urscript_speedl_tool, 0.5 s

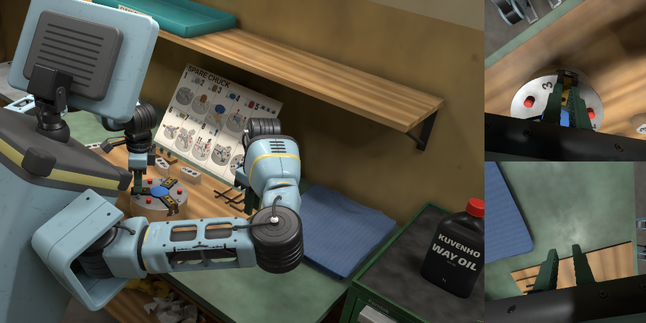R 109 732 1040, 1 100 -1, -68 0 -73, 22. L -200 803 1192, -1 100 0, -12 0 99, 11. Base. Camera 893, 6 50 86, 99 -11 0

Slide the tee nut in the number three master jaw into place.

speedl(in_tool([0.000, 0.000, 0.000, 0.00, 0.00, 0.00]), a=5) # right
rq_move(205) # right
speedl(in_tool([-0.002, 0.000, 0.000, 0.01, -0.01, 0.00]), a=5) # left
rq_move(203) # left
set_base([0.000, 0.000, 0.000])
